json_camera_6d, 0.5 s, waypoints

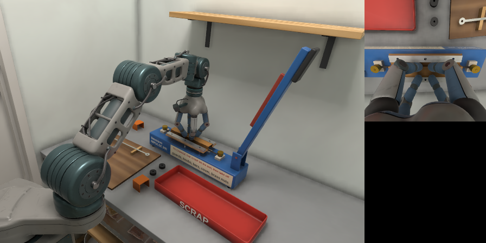R 34 44 981, -6 90 44, -8 -44 89, 27, tips 0 -22 158, 22 0 158, 0 24 158, -24 0 158. Base. Camera 587, 6 -90 -44
{"arm": {"position": [0.034, 0.044, 0.981], "rotation": [-0.995, -0.015, -0.100, -0.083, -0.443, 0.893], "gripper": 0.027, "thumb": [0.000, -0.022, 0.158], "index": [0.022, 0.000, 0.158], "middle": [0.000, 0.024, 0.158], "ring": [-0.024, 0.000, 0.158]}, "base": [0.000, 0.000, 0.000]}

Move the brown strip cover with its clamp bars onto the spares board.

{"arm": {"position": [0.032, 0.028, 0.972], "rotation": [-0.995, -0.016, -0.099, -0.082, -0.442, 0.893], "gripper": 0.013, "thumb": [0.000, -0.009, 0.152], "index": [0.003, 0.000, 0.148], "middle": [0.000, 0.005, 0.148], "ring": [-0.005, 0.000, 0.148]}, "base": [0.000, 0.000, 0.000]}
